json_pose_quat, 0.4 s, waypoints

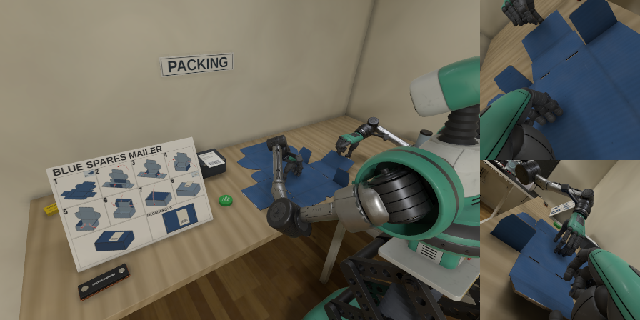R 486 -258 851, 5 44 -89, 8 89 45, 26, tips 16 19 106, 16 77 107, 6 44 74, -10 41 66, -21 39 60. L 524 29 817, 2 0 -100, -8 100 0, 69, tips 15 -5 124, 21 -90 126, 5 -87 125, -12 -91 122, -28 -92 108. Base. Camera -102 737 1456, 70 -48 -52, -55 -83 3
{"right": {"position": [0.486, -0.258, 0.851], "rotation": [0.015, 0.045, 0.972, 0.229], "gripper": 0.026, "thumb": [0.016, 0.019, 0.106], "index": [0.016, 0.077, 0.107], "middle": [0.006, 0.044, 0.074], "ring": [-0.010, 0.041, 0.066], "little": [-0.021, 0.039, 0.060]}, "left": {"position": [0.524, 0.029, 0.817], "rotation": [0.008, -0.039, 0.999, -0.001], "gripper": 0.069, "thumb": [0.015, -0.005, 0.124], "index": [0.021, -0.090, 0.126], "middle": [0.005, -0.087, 0.125], "ring": [-0.012, -0.091, 0.122], "little": [-0.028, -0.092, 0.108]}, "base": [0.000, 0.000, 0.000]}

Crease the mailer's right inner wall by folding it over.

{"right": {"position": [0.487, -0.235, 0.857], "rotation": [0.017, 0.044, 0.920, 0.388], "thumb": [0.016, 0.019, 0.105], "ring": [-0.010, 0.040, 0.066]}, "left": {"position": [0.524, 0.032, 0.797], "rotation": [0.002, -0.039, 0.999, 0.008], "gripper": 0.071, "thumb": [0.015, -0.004, 0.125], "index": [0.021, -0.089, 0.126], "middle": [0.004, -0.090, 0.125], "ring": [-0.012, -0.092, 0.122]}}
